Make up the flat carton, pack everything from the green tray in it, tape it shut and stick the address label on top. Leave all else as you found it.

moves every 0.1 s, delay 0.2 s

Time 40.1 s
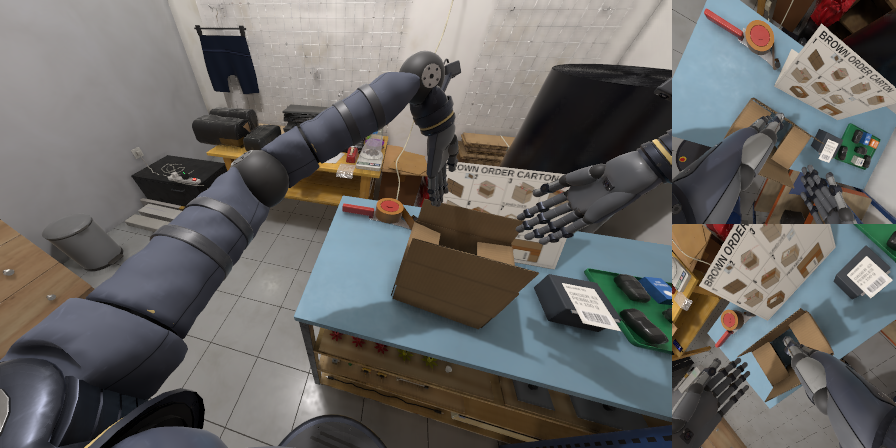C543 R585560332410537524542588522027t555604575i526640601m504651605r483645597l460622585e636564251 L576561350579536450513411456030t555396574i527357597m504345600r483355598l460378586e472553333 E517543

R493501483506487492500 L500500503509514500500
R493501484506487492500 L500501503509513500500
R493502484506486492500 L500502503509513500500
R492503484506486492500 L500503502510513501500
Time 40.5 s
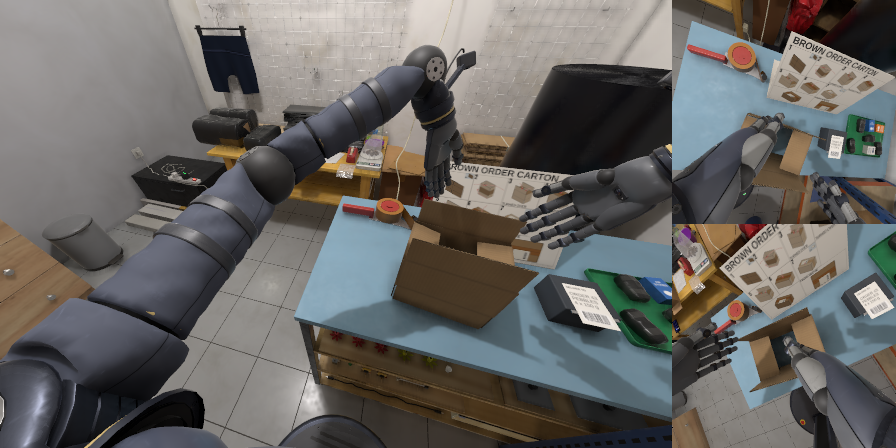C543 R583561325412546511546580537027t555604575i526640601m504651605r483645597l460622585e637564247 L575561351568543441503418443030t555396574i527357597m504345600r483355598l460378586e475551332 E517543

R492504484506486492500 L500503501510514501500
R493504484506486492500 L501503500509514500500
R493505485507486492500 L502505500509513500500
R492505485507486492500 L502506500509513500500
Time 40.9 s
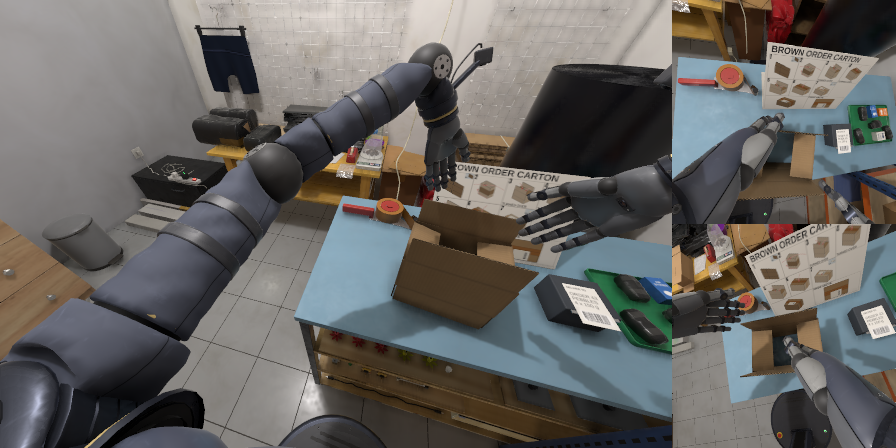C543 R579563317418557496545569557027t555604575i526641601m504651605r483645597l460622585e638564245 L574563352553554434489428432030t555396574i527357597m504345600r483355598l460378586e479549331 E517543

R491506485506487492500 L502506500510513500500
R491507485506487493500 L501506499510513500500e503494499
R491507485506486493500 L502506498509514500500e503491498
R491508485506486492500 L502507498509514501500e504491497
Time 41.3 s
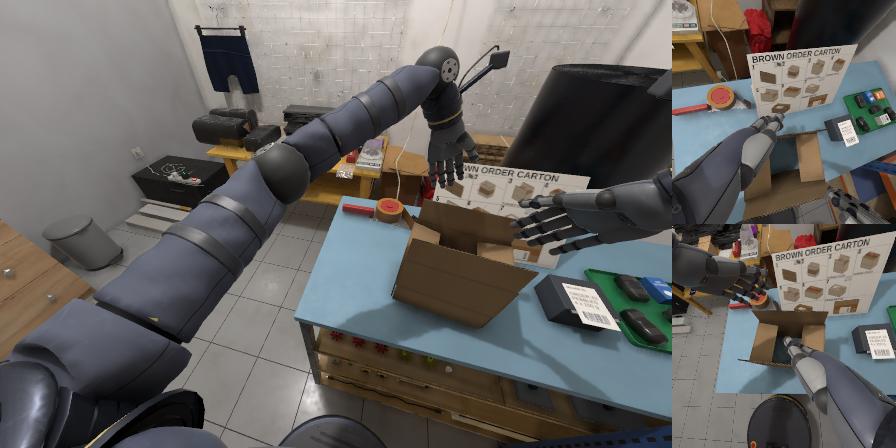C543 R576566310428568487540557572027t555604575i526641601m504651605r483645597l460622585e639564242 L575566352539564433474438426030t555396574i527357597m504345600r483355598l460378586e482548330 E517543

R491509486506486492500 L503508497509513501500e503493497
R492509486506487492500 L503508497510513500500e502494499
R491510486507487492500 L503509497510514500500e501494498
R490511486507486492500 L502510496509514500500e502494499
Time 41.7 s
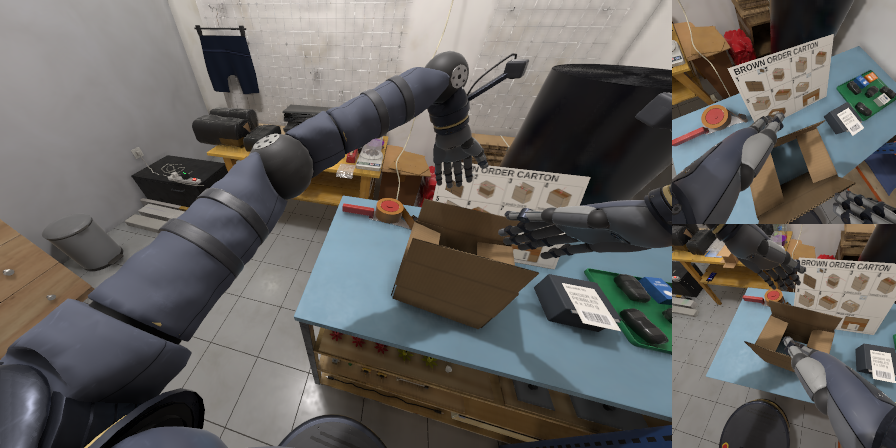C543 R572570303440577479529545585027t555604575i526641601m504651605r483645597l460622585e639565240 L575569351524573436459448425030t555396574i527357597m504345600r483355598l460378586e484544329 E517543

R491511486506486492500 L503510496509513500500e500493498
R491511486506486492500 L503510496509513500500
R490512486506487492500 L503511495509513500500
R490513486506487493500 L504512494510513500500
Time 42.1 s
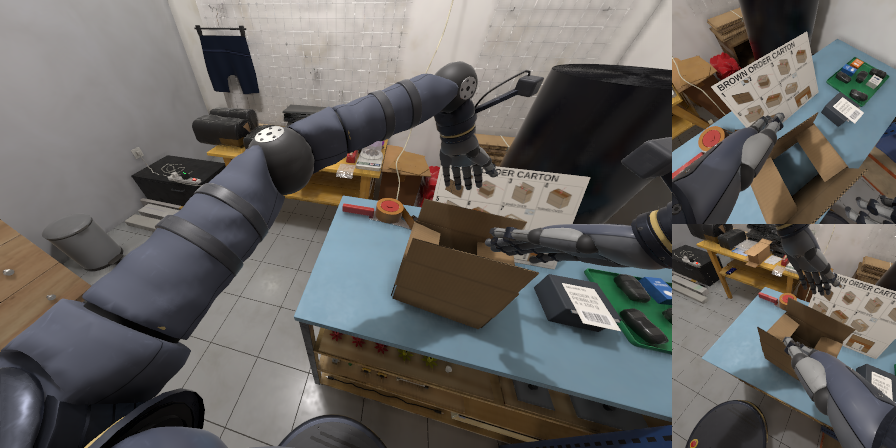C543 R569575296455586477515533593027t555604575i526641601m504651605r483645597l460622585e640566238 L576574350511582444443459429030t555396574i527357597m504345600r483355598l460378586e484542328 E517543

R493510489505489494500 L503509496508511500500
R497504495 L501504498
hold
hold
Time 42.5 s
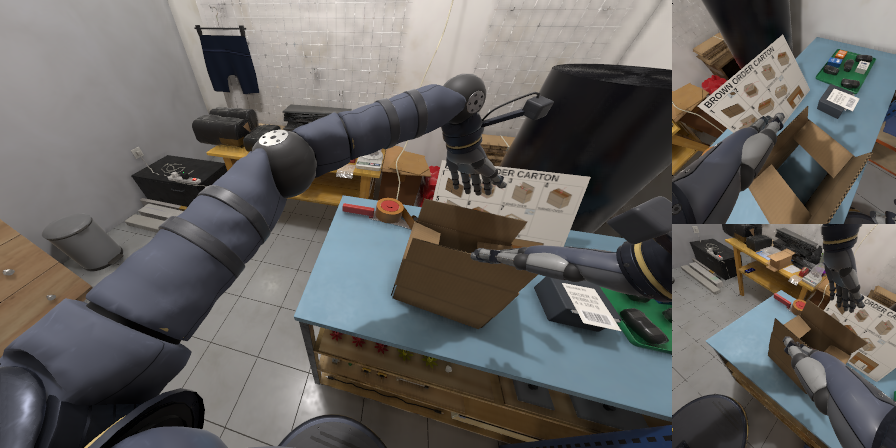C543 R566580291468592477501524597027t555604575i526641601m504651605r483645597l460622585e640567236 L577578348502588453431467435030t555396574i527357597m504345600r483355598l460378586e485543328 E517543

hold
hold
R503500499500497500500 L498500499500497500500
R507502498500494500500 L496502499500494500500
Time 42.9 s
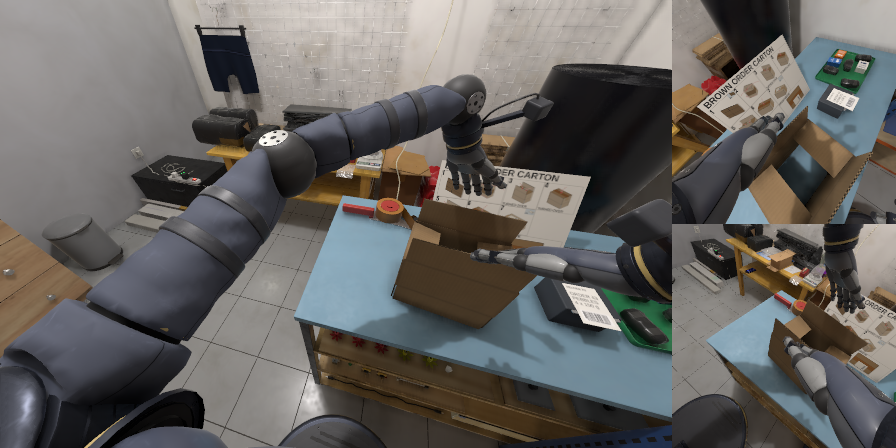C543 R566580291468592477501524597027t555604575i526641601m504651605r483645597l460622585e640567236 L577579348502588453431467435030t555396574i527357597m504345600r483355598l460378586e485543328 E517543

R506511499 L496511499
R502521502i500499500e503503485 L497521497
R503527508e500507491 L497527491
R506527515i501503496e498510498 L494526485
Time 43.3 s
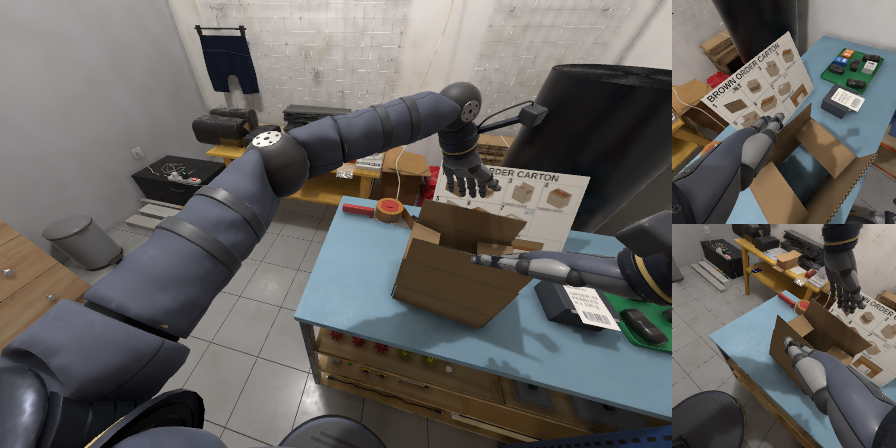C543 R568583291470592476496524597027t555604575i526641601m504651605r483645597l460622585e641568233 L576582348504588453435467432030t555396574i527357597m504345600r483355598l460378586e482544329 E517543

R508518522e497509507 L491518478
R509508527 L489509473e482497505
R509507527i500504495 L489508472e484496504
R509511525m500503496 L492511475m500502502l500501501
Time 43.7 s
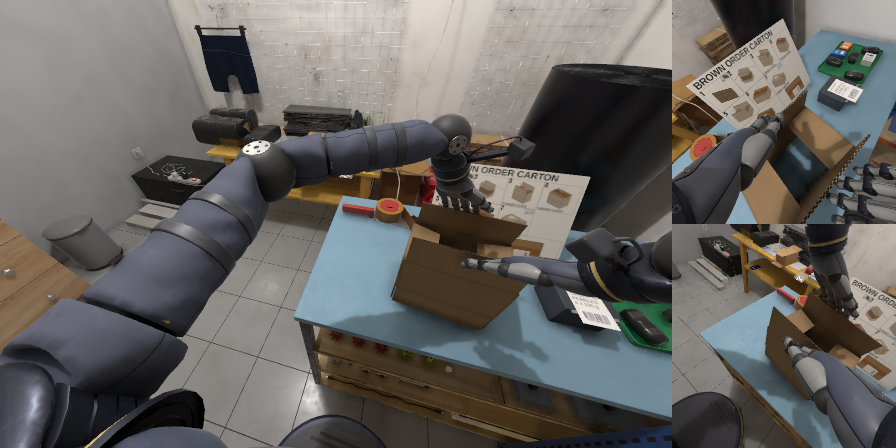C543 R571593297469592475496525597027t555604575i527639602m504651605r483644599l460622585e640571232 L574591342505589454435468432031t555396574i527356596m504345600r483355598l460377585e476548332 E517543

R508515519r498504496 L495514480m501502502
R505517513m499504494 L497516485i502503504m501501501l501502503
R503518508r497505494 L498519489i502503504m501503503r501503504l501502503
R502519505r497504495 L499521493m501504504r501504505l501502503
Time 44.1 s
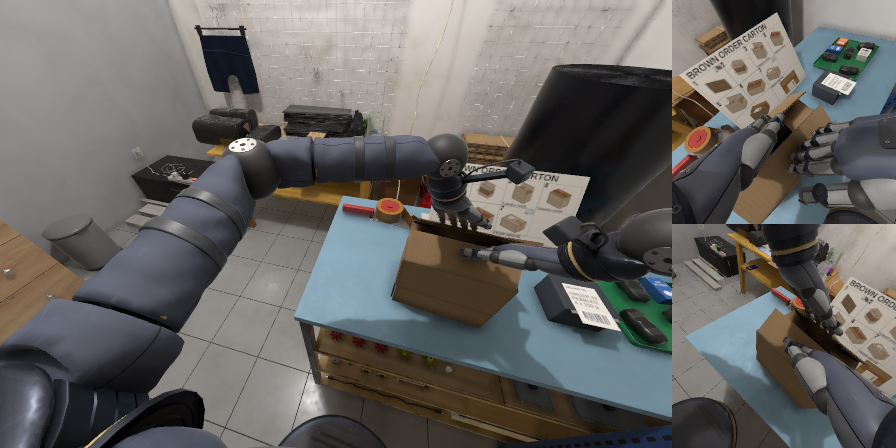C543 R575598308470592476496524597027t555604575i526641601m505650606r485642601l460622585e639574236 L570596332506589455435469431032t555396574i526355595m504344598r482352594l459376583e470548333 E517543

R502520505m500503497r496504495 L500522496i500500501m501505506
R502520504m500502497r497503496 L500522497497501502500i499499499m501504505r501506507l500501500
R502514502m500502497r497502498 L501516498l500500499
Rm499501498 Lm501505506r501506507
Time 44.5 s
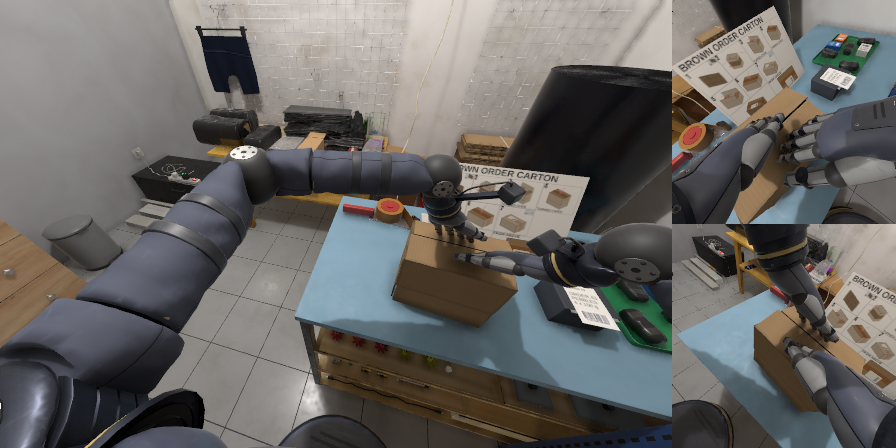C543 R575605310470593478496522597028t555604575i526641601m505653603r482646596l460622585e639577236 L569603330506589456435470430030t555396574i528357598m504344599r482352594l460378586e470551334 E517543

R501503501m499500499 L501506498i500500499r501507508l500499499
R501499501m498499500r499498502 L501502499m500506507
R501490500r500498502 L501493500m500507507r500508508
R500479498m498501499 L502481501r500507507
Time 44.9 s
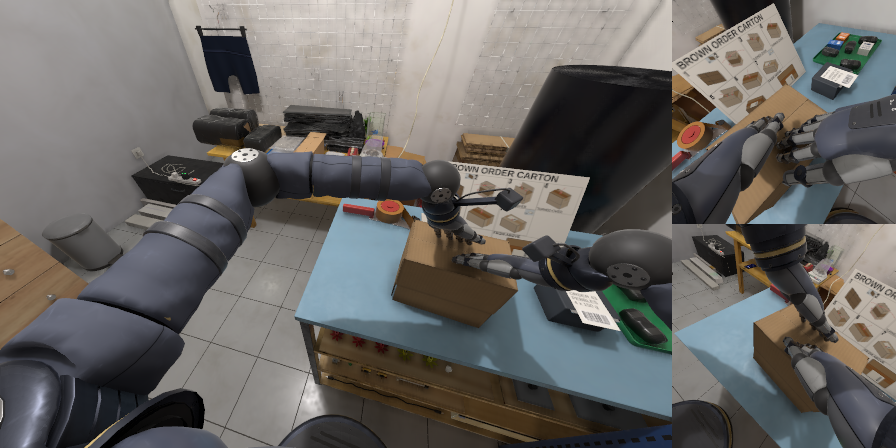C543 R576606310470593478496522597029t555604575i526641601m506654600r481648594l460622585e639578235 L570604330506590456435470430030t555396574i527357597m505345600r483353595l460378585e469552334 E517543

R499465496m498502498r500499501 L502467502m500504505e505482497
R498456495m500499502 L502457503m500504504r500505505
R497459496m501499502 L501460504m499500500
R498470497r500499501 L500470503m500496496r500497497
